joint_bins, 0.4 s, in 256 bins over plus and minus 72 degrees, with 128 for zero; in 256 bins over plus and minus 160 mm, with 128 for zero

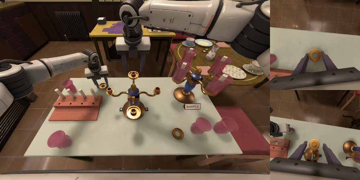R joints 104 6 -97 72 -89 83 65, 564 7 231, 25 0 -97, 1 -100 1, 71. L joints 81 24 -99 53 -95 69 46, 635 238 24, 14 4 -99, 25 -97 0, 57. Torso joints 347. Base. Head 0 50. Camera 148 0 552, 64 0 -77, 0 -100 0

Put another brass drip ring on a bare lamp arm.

133 146 130 156 133 135 150 151 140 139 129 160 127 140 147 101 128 128 128 128 128 128
